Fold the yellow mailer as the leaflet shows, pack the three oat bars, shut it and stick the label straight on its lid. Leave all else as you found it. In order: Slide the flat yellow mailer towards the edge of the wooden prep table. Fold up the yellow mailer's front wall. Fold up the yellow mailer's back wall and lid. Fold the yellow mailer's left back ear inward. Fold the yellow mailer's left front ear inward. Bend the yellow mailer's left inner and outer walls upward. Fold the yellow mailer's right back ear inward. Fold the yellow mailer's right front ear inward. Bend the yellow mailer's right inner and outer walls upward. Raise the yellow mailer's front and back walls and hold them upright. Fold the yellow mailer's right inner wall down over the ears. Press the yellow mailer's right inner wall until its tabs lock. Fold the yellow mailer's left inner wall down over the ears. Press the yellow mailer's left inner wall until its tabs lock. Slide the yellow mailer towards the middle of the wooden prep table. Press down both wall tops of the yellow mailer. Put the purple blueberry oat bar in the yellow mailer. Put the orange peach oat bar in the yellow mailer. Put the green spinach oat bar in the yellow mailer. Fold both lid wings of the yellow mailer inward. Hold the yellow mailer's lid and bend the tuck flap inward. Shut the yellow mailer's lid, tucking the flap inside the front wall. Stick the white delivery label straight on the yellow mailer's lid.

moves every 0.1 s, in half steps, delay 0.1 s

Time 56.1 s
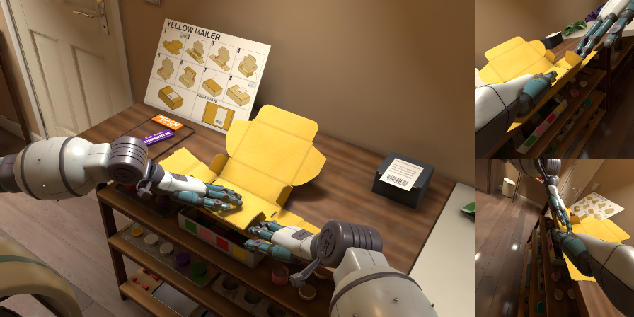C537 R529694409496600506450493586034t573628591i537676621m506689626e555638273 L477701450513598488412506453035t573372592i538323619m506311626e333668449

R488514559484486499500i501501498m500501500 Lm499520518
R485522542484488501500m501500501
R482522523486488500500
R485516508490492498500i502500500
R488510500494496499500i502499501
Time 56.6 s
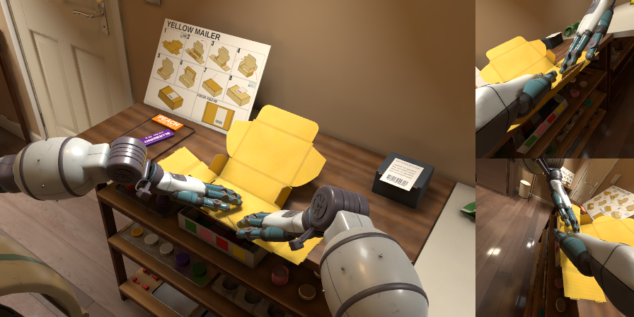C537 R525697417495600493441503581035t573628591i537677619m506690626e555644291 L477701450514598488412506453035t573372592i538323619m506311626e332668449

R494506499
R498506498t499500500i502499502
R507500495500500498500i502500501
R516494490504502499500i502499502e505484479 Lm498519518
R531484481509506497500
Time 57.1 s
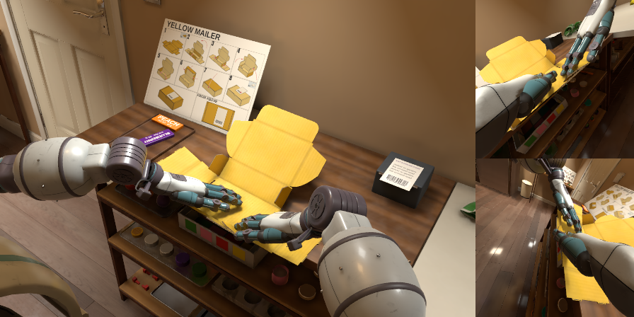C537 R526697416495600494441502581035t572628591i538678619m506690626e555642289 L477701450514598488412506453035t573372592i538323619m506311626e332668449

R546476469515510496500i501499501 Lm498519518
R550480455516514499500
R548492443516516503500i499500499
R540510427517520505500i499501499
R533520420517520507500
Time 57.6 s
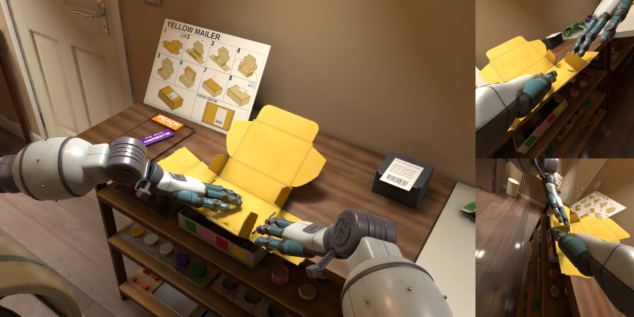C537 R537694403495599509453490588035t572628591i538677620m506690626e555634265 L477701450514598488412506453035t573372592i538323619m506311626e332668449

R521516447510512504500
R509508481504504503500
hold
L496522499
hold
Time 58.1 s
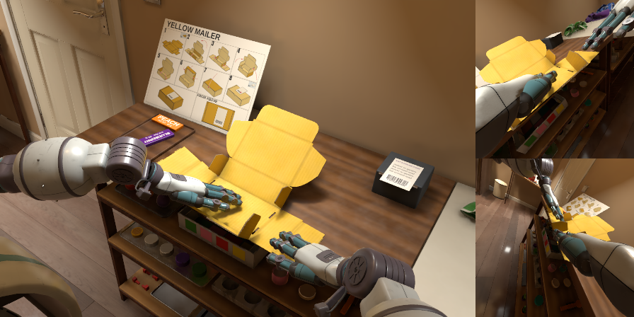C537 R540696396493599514458484590035t572628591i538678619m506690626e553630256 L477701450514598488412507453035t573372592i538323619m507310626e332668449

hold
hold
R500504502
hold
hold
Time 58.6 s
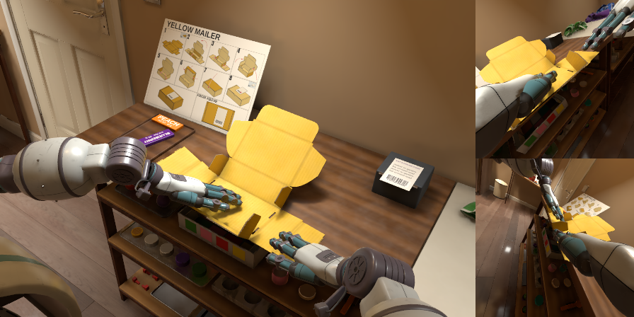C537 R540696396493599514458485590035t572628591i538678619m506690626e553630256 L477701449514598488412506453035t573372592i538323619m506310626e332668449

Lm499519517
hold
R503514480504506501500
R501536443513514506500
R500556423521518509500
R497568429519518507500
R497572455514514504500 Lm498518517
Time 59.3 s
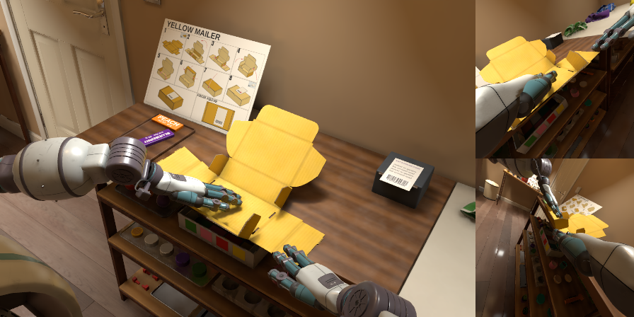C537 R539704385491596525468474591035t572628591i538678619m506690626e549622241 L477701449514598488412506453035t573372592i538323619m506311626e332668449

R500570488e494516497
R507550517e501534518
R512522536
R518490537498494500500
R523456530496490499500
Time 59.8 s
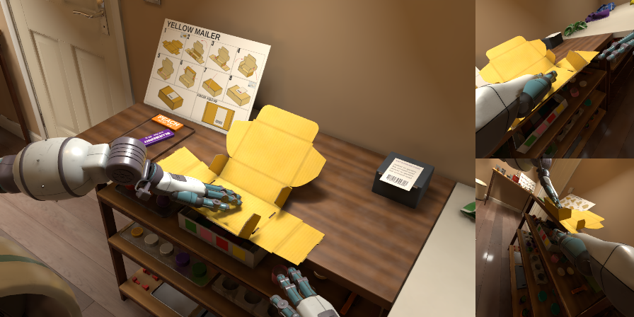C537 R540716386491595529472469591035t572628591i538678619m506690626e549629244 L477701449514598488412506453036t573372592i538323619m506310625e332668449

R524434526494484497500
R523424530492480497500
R518424539492478497500m499501499
R508430552492478497500e519512558
R496440562490478496500m499501498
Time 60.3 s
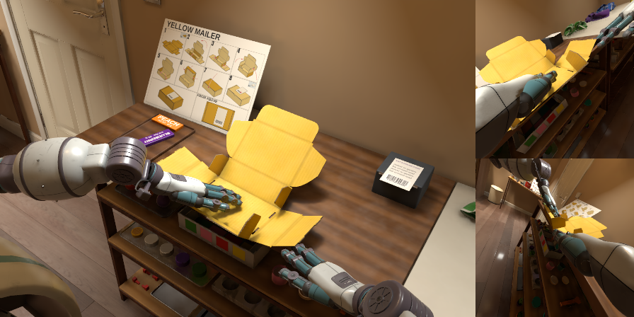C537 R546698394490597522456475586035t572628591i538678619m506689627e552630254 L477701449514598488412506453036t573372592i538323619m506310626e332668449

R489450569490476496500
R486466577490472496500i497501499m500502497 Lm499519518
R485480583489470494500
R486492573489474494500i496499501
R489496553493482495500i499499501m501501498
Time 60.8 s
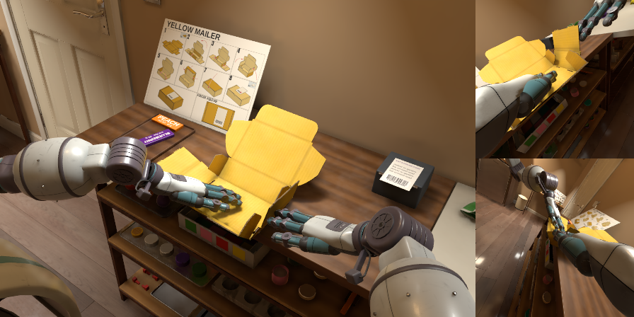C537 R543687412489599512434484574036t572628591i538679618m506690625e556639280 L477701449514598488412506452036t573372592i538323619m506310626e332668449

R493498529497490495500i500499501m501501499 Lm499519518
R496500512498494498500
R506504499m500500501
R516508490m501500500
R532516475e502490478
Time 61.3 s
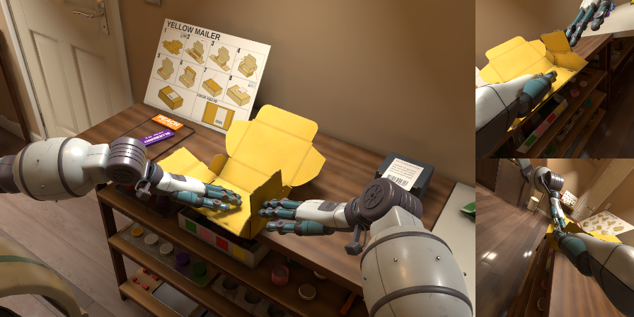C537 R542687417491599509429487569035t572628591i537677619m506691625e556640286 L477701449514598488412506452036t573372592i538323619m506310626e332668449

R553526458e501488466
R565528450498502500500e500488460 L498518498
R565520450498506500500m500500501 L502516498
R552488456498510498500 L506506501
R535448461497516495500m499499501 L510498504
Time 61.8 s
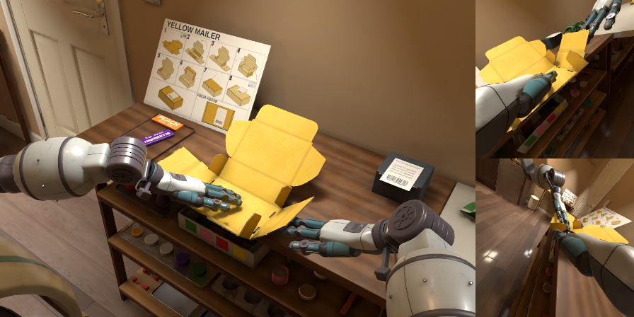C537 R556691405491599509431487571035t572628591i537677619m507691625e556636275 L477700450514598488412506452035t573372592i538323619m506312628e333668450

R516420478497516495500 L513488506m500517515
R500422498497512495500 L511478508m500516513
R481440527501506494500 L496462510
R464456557504498490500e508494540 L471438514e490456527
R449466577506494491500e508506562 L448424522499504506500m501496497
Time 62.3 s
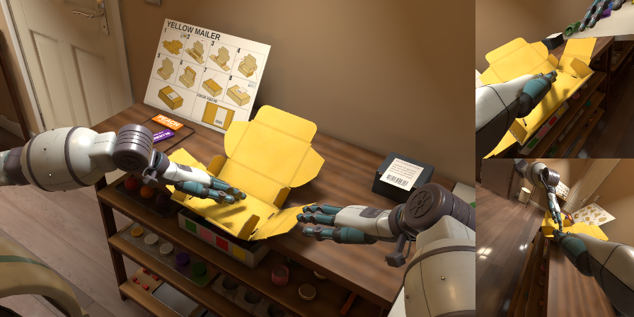C537 R557674404497600509438491578035t572628591i537677619m506689626e558629274 L478693451509598485412501452026t573372592i538323619m505330644e336663454

R440470585508490489500e506512576 L430428531501506504500m501486489
R435476587508490489500 L421442538504510503500m501485487
R436474585508490489500 L418448545506512503500m500489489
R432478582508490489500 L422458544506510503500m500492491
R432476582510490489500 L432468542502508498500
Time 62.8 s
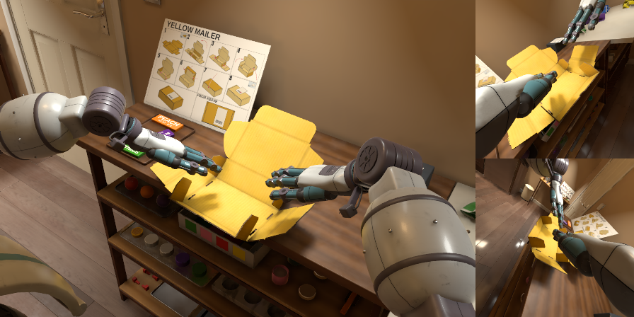C537 R542666427506599515431494572035t572628591i537677619m506690626e559633295 L458676461506599488409500459033t573372592i538323619m506315630e317648457

R430476582510488489500e495504582 L452478533499502492500
R426476579508488489500 L473486526498494488500
R432478570508490491500 L493496517495486483500
R442482557507492493500 L510504512492482476500
R461490538505496495500 L519508509490478472500
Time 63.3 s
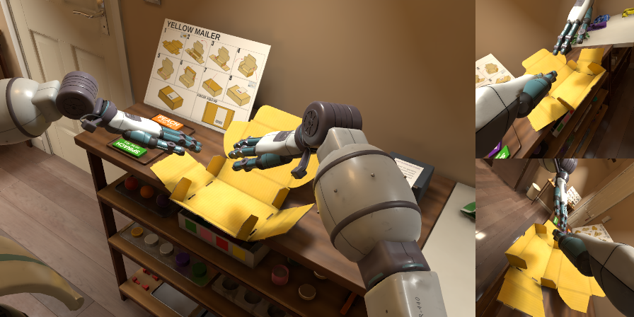C537 R524659448513597522423496564035t572628591i537677619m506690626e557634316 L451671468517598487411510455035t573372592i538323619m506311626e305645452

R481496517 L521504509488478472500
L520502511488478472500
L520500515490476472500
L515498519490476472500
L513496520490478472500
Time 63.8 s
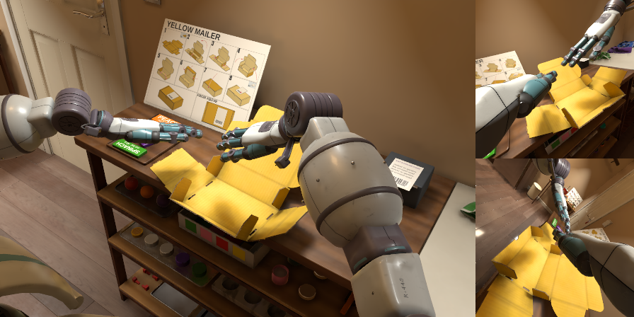C537 R520659452515596524423496563035t572628591i537677619m506690626e556635319 L457671472544588484427525436035t573372592i538323619m506311626e301653445

L510496524490478472500
L508494526488476472500
L506492527488476472500
L503492529490476472500
L499492532490476472500
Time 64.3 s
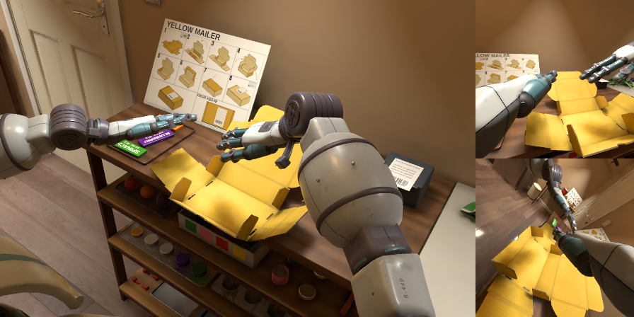C537 R520659452515596524423496563035t572628591i537677619m506690626e556635319 L461668479569572487450533420035t573372592i538323619m506311626e301667435

L495492534491476470500
L491494533490476472500
L486494534490476472500e527572433
L488494526491482478500e525554447
L494498513496490489500e515530470
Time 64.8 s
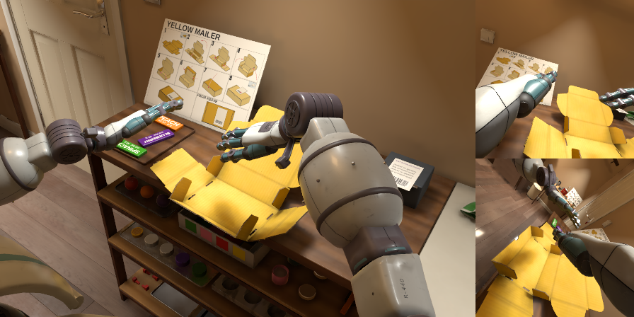C537 R520659452515596524423496563035t572628591i537677619m506690626e556635319 L459665488586551498477534409035t573372592i538323619m506311626e306684419

Le508512489
hold
hold
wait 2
R500498500 L500498498
hold
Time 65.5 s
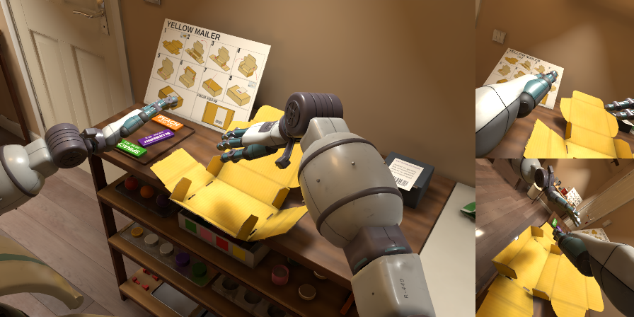C537 R520659452515596524423496563035t572628591i537677619m506690626e556634319 L458665489588548499481534408035t573372592i538323619m506311626e307685418

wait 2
Lt503501500
Lt527523510i498504504m500503503
Lt536561529i495509507m500512506
Lt515602546i493511508m500521507
Lt463624541i494512507m499520502
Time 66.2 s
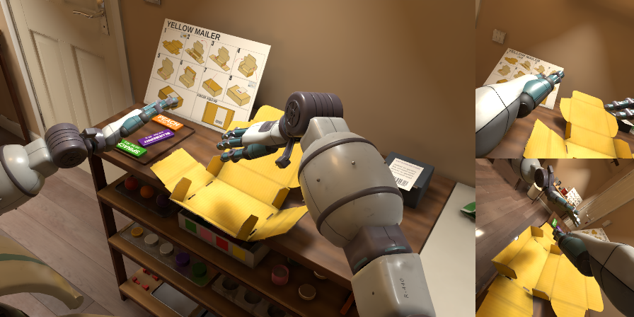C537 R520658452515596524423496563035t572628591i537677619m506690626e556634319 L458664489587548499481534408064t604408610i534329625m506319631e307686418

Lt417612516i497509504m499516499
Lt430573495
Lt456535486m500504499
Lt485515489
Lt496507494
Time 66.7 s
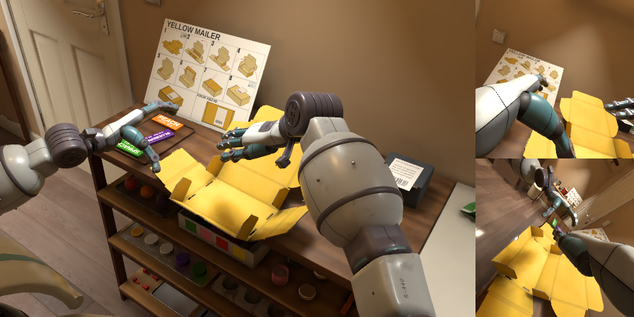C537 R520658452515596524423496563035t572628591i537677619m506690626e556634319 L458664489588548499481534408119t525540636i530340630m505340632e307686418

Lt495503496
Rt503498501i500498502 Lt499501498
Rt521481512i498489512m500493507
Rt527447534i495475523m500478518
Rt505412553i494465527m500460524
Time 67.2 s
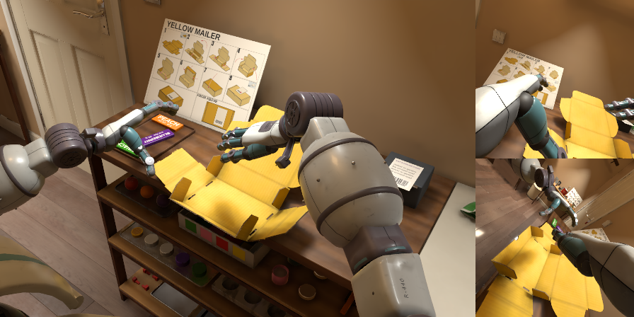C537 R520658452515596524423496563039t584619597i536671626m506686630e556634319 L458664489587548499481534408119t521544630i530340630m506340631e307685418

Rt454391552i495465522m500458518
Rt426408530m500469511
Rt443448510i499487506m500480505
Rt474473497i499495502m500488503
Rt488488497
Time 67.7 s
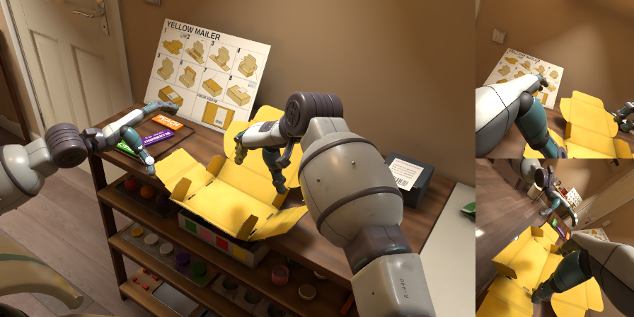C537 R520658452515596524423496563117t530495655i530631653m506635654e556634319 L458664489587548499481534408119t521544630i530340630m506340631e307685418

R483510507t492500499i500497501m500494500 L505516493502502500500
R452532523t494508500i500494501m500493500 L517550482502504500500
R432554534t498511501i500491501m500491500e482526536 L524570476502502498500
R435564536t499510500i500490500m500490500 L521560481505500497500
R450566530t499504500i500490500m500489500 L519542485505498497500
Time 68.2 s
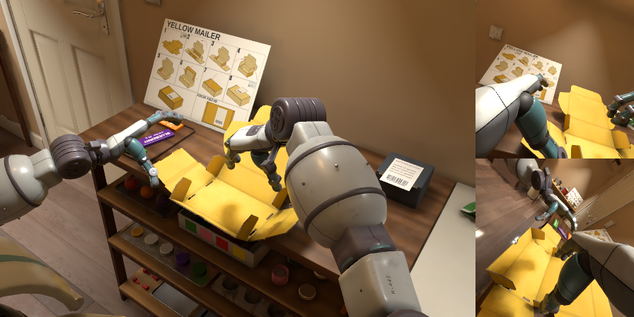C537 R510666457515596524423496563104t522498653i530621655m506623655e553639326 L462675485588548499479535409119t521544630i530340630m506340631e310691411

R464568523t500504500i500496500m500490500 L514534486503496496500
R477566517t500504500i500496500m500495500 L514532486503494496500
R486566510t500503500i500499500m500501500 L516526488505494497500
R495560505t500510500i500493500m500499499 L516524486505496497500
R496552501t500501500i500499500m499499500 L517516484503496496500
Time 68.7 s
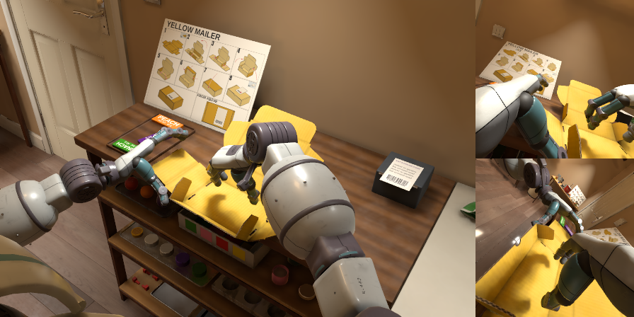C537 R503684462515596523423496563089t521504653i530613655m506613655e548648328 L466683482589545504484540410119t521544630i530340630m506340631e318700400

R498542502t500504500i500498500m500497500e495514493 L519506485503496496500
R498536500t500496500i500501500m500499501e497510493 L521498485
R500528500 L522492489
R500526500 L522484500
R504526501t503499500 L524482512498502502500
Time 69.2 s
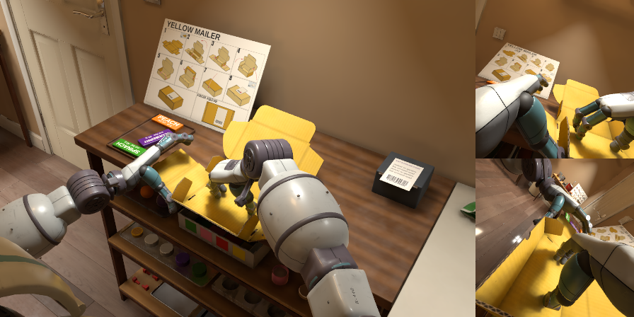C537 R502691462516596524423497563085t519505653i529610655m506611655e547650328 L471683479590543507487542410119t518544630i530340630m506340631e324704396

Rt504500500m500500499 L528484517493504505500t505501500
Rt505500500 L527490519488504510500
Ri501502500 L525498518484506514500t508501500
Rt506500501 L524504516480508513500t509501500e503462571
Ri501503500 L522510516479508515500t511501500e503460569
